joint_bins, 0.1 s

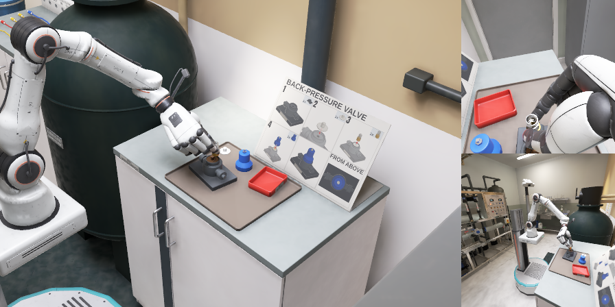R joints 5 14 119 -85 65 156, 593 -244 993, 55 -32 -77, -50 -86 0, 4, tips 22 47 176, 22 84 178, 9 62 93, -14 58 83, -31 58 75. Torso joints 505. Camera -477 -1286 2055, 60 54 -59, 68 -73 2

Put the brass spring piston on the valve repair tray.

135 132 121 130 131 124 0 128 128 128 128 128 128 128 128 128 128 129 127 128 128 128 128
